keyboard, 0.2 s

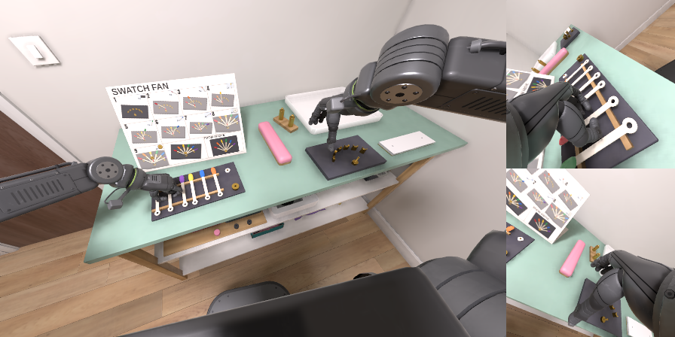R 166 263 329, 0 100 0, -18 0 98, 81, tips 13 -10 103, 18 89 104, 3 90 105, -11 90 102, -24 88 86. L -276 502 285, 0 100 0, -93 0 -38, 8, tips 15 -25 90, 15 -54 92, 5 -36 62, -8 -34 56, -18 -33 50. Base. Camera 1337, 0 77 64, 100 0 0

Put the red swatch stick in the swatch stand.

-
